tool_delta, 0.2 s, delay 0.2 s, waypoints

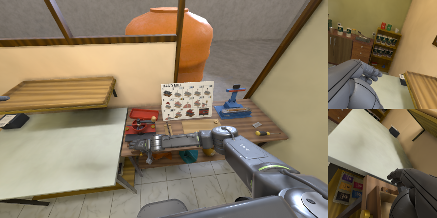R -146 657 273, -12 99 2, -93 -13 34, 81, tips 12 -26 94, 17 104 95, 3 105 96, -11 105 93, -24 101 75. L -467 187 198, -36 56 74, 90 0 44, 81, tips 13 10 103, 18 -89 104, 3 -89 105, -11 -90 102, -24 -88 86. Base. Head -9 46. Camera 738, 0 72 70, 100 0 0

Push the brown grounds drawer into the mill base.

R522486509488499543500t500499499m500500500r500500501l500500500 L500500501500500500500 B500500500 E504500
